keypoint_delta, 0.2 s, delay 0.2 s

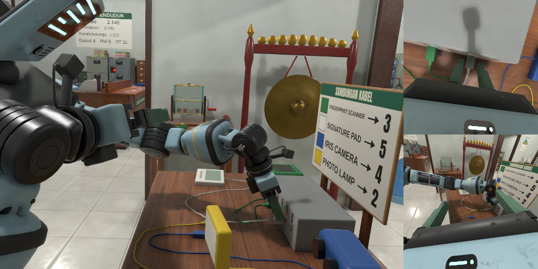R -113 96 505, 33 7 94, 90 -33 -29, 110. L 214 362 759, 42 91 1, 2 0 -100, 31. Camera 428, 1 21 98, 100 -4 0

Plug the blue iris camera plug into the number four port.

R500500500 L433475493497501497500501497
